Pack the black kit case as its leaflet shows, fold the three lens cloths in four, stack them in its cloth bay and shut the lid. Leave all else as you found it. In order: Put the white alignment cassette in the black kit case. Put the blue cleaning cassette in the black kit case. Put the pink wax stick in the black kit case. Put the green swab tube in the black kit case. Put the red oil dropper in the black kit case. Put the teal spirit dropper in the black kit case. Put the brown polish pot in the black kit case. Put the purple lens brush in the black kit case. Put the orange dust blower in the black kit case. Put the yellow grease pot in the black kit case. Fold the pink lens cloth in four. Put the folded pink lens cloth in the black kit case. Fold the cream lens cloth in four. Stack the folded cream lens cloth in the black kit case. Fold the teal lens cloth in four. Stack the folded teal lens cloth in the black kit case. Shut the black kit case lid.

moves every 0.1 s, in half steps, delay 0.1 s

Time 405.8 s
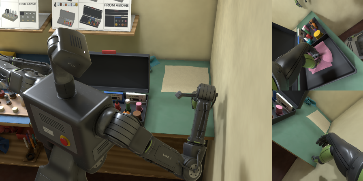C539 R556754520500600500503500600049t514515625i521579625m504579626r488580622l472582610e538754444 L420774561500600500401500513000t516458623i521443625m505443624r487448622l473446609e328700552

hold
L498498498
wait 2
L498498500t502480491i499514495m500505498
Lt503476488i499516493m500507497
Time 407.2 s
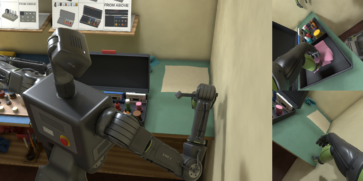C539 R556754520500600500503500600049t514515625i521579625m504579626r488580622l472582610e538754444 L417774561501600499401501513024t515473624i521433625m504434626r487434622l472432609e326698549

L494492499t500505500i500495500m500494500r500494500l500494500
L494490499t500505500i500495500m500495500r500495500l500495500
L494484499t500505500i500495500m500495500r500495500l500495500
L494476497t500505500i500495500m500496500r500495500l500495500
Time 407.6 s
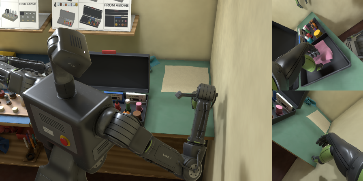C539 R556754520500600500503500600049t514515625i521579625m504579626r488580622l472582610e538754444 L416772561501600499401501513036t515478624i521428625m504427625r487427622l472425609e325697548

L496466497t500504500m500497500
L499458496t500504500i500497500m500497500r500497500l500496500
L501454496l500498500
L501450494t500503500i500498500m500497500r500498500l500498500
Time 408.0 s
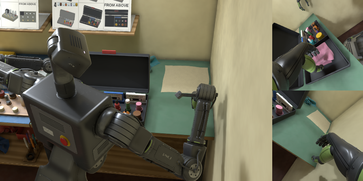C539 R556754520500600500503500600049t514515625i521579625m504579626r488580622l472582610e538754444 L415765561501600499401501513045t515483624i521423625m504423626r487422622l472420609e323695545

L503452494
L503458494i500498500r501498500l500499500
L503468496l500499500
L500480498r500499500
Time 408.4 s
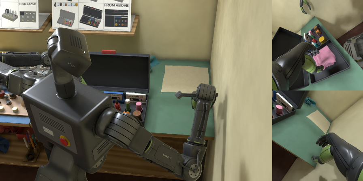C539 R556754520500600500503500600049t514515625i521579625m504579626r488580622l472582610e538754444 L415755560501600500401501513049t515485624i521421625m504421626r487420622l472419609e322693543

L500490498
hold
hold
hold
R499500508r500499500l500499500 L506492499
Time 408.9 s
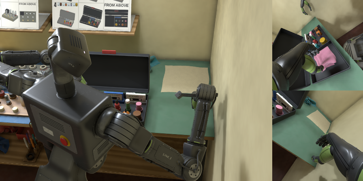C539 R556754520500600500503500600049t514515625i521579625m504579626r488580622l472582610e538754444 L416754560501600499401501513050t515486624i521421625m504421626r487420622l472418609e322693542

R499502520500502500500t501502500m500499500r500497500l500497500 L514486500502502502500t500501500i500499500m500499500r500499500l500499500
R500504540t501507499i500497500m500498499 L526474500
R499506559500504500500t500504500i500495500m500495500r500496500l500497500 L538464500t500502500i500498500m500498500r500498500l500498500
R498508575498504500500t500506500i500497500m500498500l500497500 L551462500500498500500r500499500
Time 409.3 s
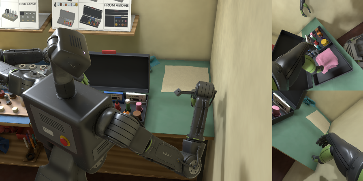C539 R555755527500600500504500600044t515519624i521578625m504578625r488577622l472579610e538753448 L420750560500600500401500514051t515486624i521420625m504420626r487419622l472417609e324695545

R497510585500504500500t500503500i500496500m500496500r500495500l500497500 L559464499500496500500
R496510588500504500500i500498500m500499500l500496500 L567472497500494500500
R496512587500506500500t501508498i500494499m500497499r500495500l501495500 L572480493500494500500
R496512587500506500500t500501500i500499500m500499500 L574484492500492500500
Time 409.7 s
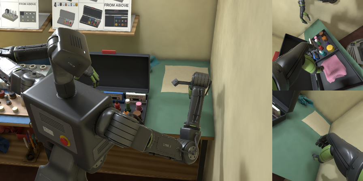C539 R555757545500600498508502600036t515523624i521573625m504574625r488572622l472575610e537751461 L433743560500600500401500511054t514487624i521419625m504419626r487418622l472416609e333700558

R495516584500504500500t500506499i500497499m500498499r500496500l500496500 L576486492500490500500e579518561
R493520584500504500500t499500501i500497500m500496500e477480565 L576490492500490500500e582512556
R495526582500504500500t500502501r500497500l500496500 L574492492502490500500
R493532580498504500500m500496501 L571494489502488500500
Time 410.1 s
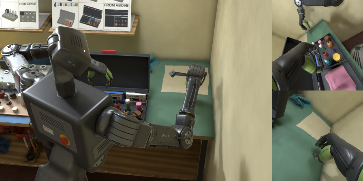C539 R554762564499600497511503599028t515527624i521569625m504571625r488568622l472571610e533746476 L449741559499600500400499504054t514487624i521419625m504419626r487418622l472416609e350704571

R493526580t500502500i500497500m500496500r500497500l500497500 L567492488500484498500
R492530574500502500500i500497501m500496501 L561496487500478498500
R494532566500502500500t500502500m500496500 L559498487500476500500
R496534552500502500500t500505499i500499500m500499500 L555500486500474500500
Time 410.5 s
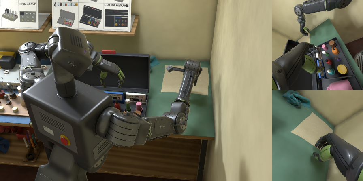C539 R553769581499600495513505599023t515528624i521566625m504566626r488565622l472567610e529739489 L463740557500600500400500490054t514487624i521419625m504419626r487418622l472416609e367707579

R498534540500502498500t501511498i500496499m500498499 L553502486500472500500
R500532526t500499500i500499500m500499500 L549502487502474500500
R499526518 L542500488502480500500
R501520508t499494501 L528500490500486498500
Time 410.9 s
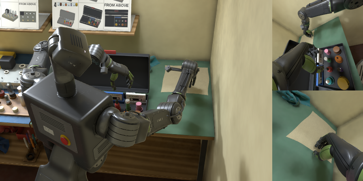C539 R553776589500600494514506599015t516534623i521564625m504564625r488565622l472567610e524733497 L475741555499600500404499472054t514487624i521419625m504419626r487418622l472416609e383708582

R497510504 L517498495500490498500
R498502500
hold
hold
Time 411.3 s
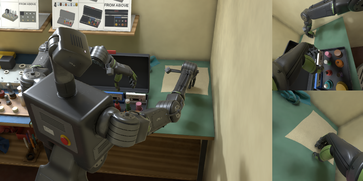C539 R552779590500600495514505599020t515529624i521564626m504564625r488565622l472567610e523732499 L478741554500600500406500466054t514487624i521419625m504419626r487418622l472416609e389709582

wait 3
R501498496
R503500494
hold
hold
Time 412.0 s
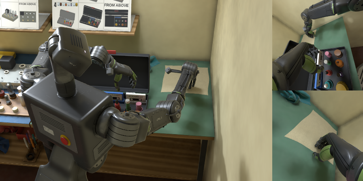C539 R553779590500600495514505599020t515529624i521564626m504564625r488565622l472567610e523732499 L478741554500600500406500466054t514487624i521419625m504419626r487418622l472416609e389709582

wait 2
R498500498
R498502498
R498504498
R499504496
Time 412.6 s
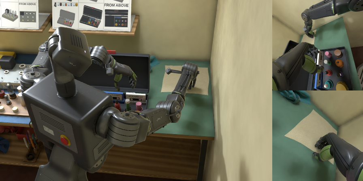C539 R553780590500600495514505599020t515529624i521564626m504564625r488565622l472567610e523732499 L478741554500600500406500466054t514487624i521419625m504419626r487418622l472416609e389709582

R499504496
R500502498
R499498496
R501496496m500501500
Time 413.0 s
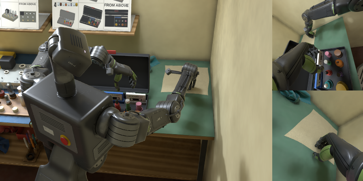C539 R553780590500600495514505599019t515529624i521564625m504564625r488565622l472567610e523733499 L478741554500600500406500466054t514487624i521419625m504419626r487418622l472416609e389709582

hold
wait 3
R499498496
R497498491
R498500486
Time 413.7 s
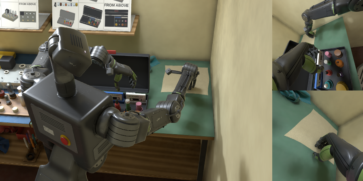C539 R553780590500600495514505599020t515529624i521564626m504565625r488565622l472567610e523733499 L478741554500600500406500466054t514487624i521419625m504419626r487418622l472416609e389709582

R495500479
R492500472
R492502464
R490502458
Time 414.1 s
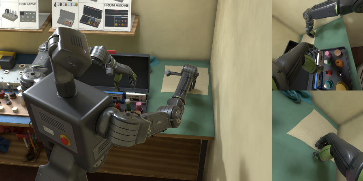C539 R552780586500600495514505599021t515529624i521565626m504565625r488565622l472567610e524738495 L478741554500600500406500466054t514487624i521419625m504419626r487418622l472416609e389709582

R489500454i500498499
R489500452i500497499
R488500449i500497499
R486500449i500497499
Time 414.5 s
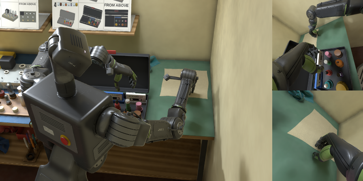C539 R550780578500600495514505599021t515529624i521565625m504565625r488565622l472567610e525746486 L478741554500600500406500466054t514487624i521419625m504419626r487418622l472416609e389709582

R486500447
R486498447
R488498449i500501500m500499500
R488500449i500502501
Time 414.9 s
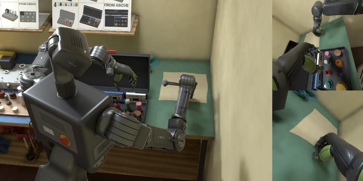C539 R547780567500600495514505599020t515529624i521562624m504565625r488565622l472567610e526753476 L478741554500600500406500466054t514487624i521419625m504419626r487418622l472416609e389709582

R487498451
R487498453
R487500457
R490500460
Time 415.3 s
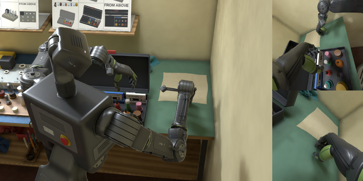C539 R544780557500600495514505599020t515529624i521565626m504564625r488565622l472567610e526758467 L478741554500600500406500466054t514487624i521419625m504419626r487418622l472416609e389709582

R493500468i500499500
R494500477
R495500483
R496500489i500498499
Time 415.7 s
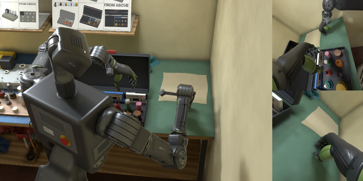C539 R543780550500600495514505599021t515529624i521565626m504564625r488565622l472567610e526760461 L478741554500600500406500466054t514487624i521419625m504419626r487418622l472416609e389709582

R497500493
Ri500498499
hold
hold
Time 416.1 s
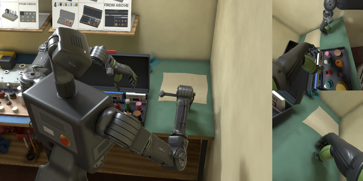C539 R542780549499600495514505599020t515529624i521564625m504564625r488565622l472567610e526761460 L478741554500600500406500466054t514487624i521419625m504419626r487418622l472416609e389709582

R502494502i500501501
R501490508
R503482519
R504476529
R507476544
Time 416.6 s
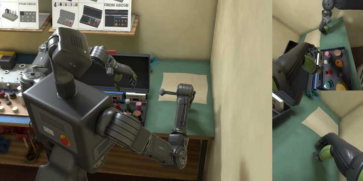C539 R543779551499600495514505599020t515529624i521565626m504564625r488565622l472567610e527759462 L478741554500600500406500466054t514487624i521419625m504419626r487418622l472416609e389709582

R509480558
R511486569
R513492573
R511500569
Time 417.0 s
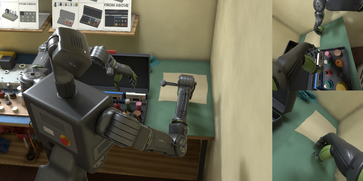C539 R545775563499600494514506599020t515529624i521565626m504564625r488565622l472567610e527753474 L478741554500600500406500466054t514487624i521419625m504419626r487418622l472416609e389709582

R511506558e507460544
R508512542e509468530
R508514526
R502514514
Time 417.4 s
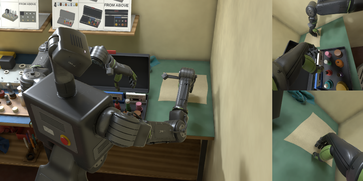C539 R548777576499600494514506599020t515529624i521565626m504564625r488565622l472567610e528745484 L478741554500600500406500466054t514487624i521419625m504419626r487418622l472416609e389709582

R503508509
hold
hold
hold
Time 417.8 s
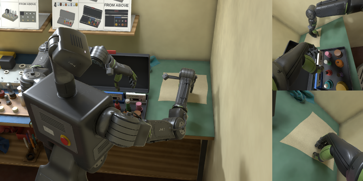C539 R548779578500600495514505599020t515529624i521565626m504564625r488565622l472567610e527744486 L478741554500600500406500466054t514487624i521419625m504419626r487418622l472416609e389709582

hold
R498498498
hold
R498498500
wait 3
R498498498
R498502498
R498504498
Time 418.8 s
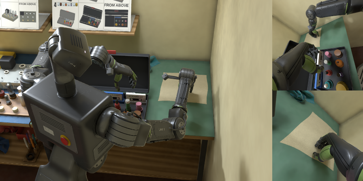C539 R548779578500600495514505599020t515529624i521565626m504564625r488565622l472567610e527745486 L478741554500600500406500466054t514487624i521419625m504419626r487418622l472416609e389709582

R498504498
R500504498
R500504498
R498498498
hold
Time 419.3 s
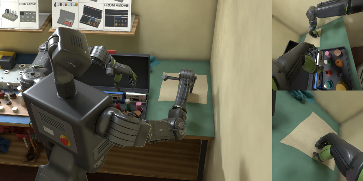C539 R548780579500600495514505599020t515529624i521564626m504564625r488565622l472567610e527745486 L478741554500600500406500466054t514487624i521419625m504419626r487418622l472416609e389709582

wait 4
R501498496i500500499
hold
R500500498
R498500498
R499500494i500500501
R498502489
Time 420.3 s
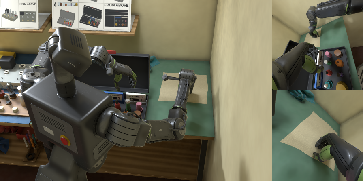C539 R548781578500600495514505599020t515529624i521564625m504564625r488565622l472567610e527745486 L478741554500600500406500466054t514487624i521419625m504419626r487418622l472416609e389709582

R496502485
R495502481
R495504479
R496504475i500497499
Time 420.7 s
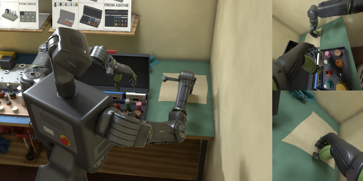C539 R547780576500600496514504599021t515529624i521567626m504564625r488565622l472567610e527747483 L478741554500600500406500466054t514487624i521419625m504419626r487418622l472416609e389709582

R494504473i500496499
R493502470
R495502471i500496499
R495502469i500496499
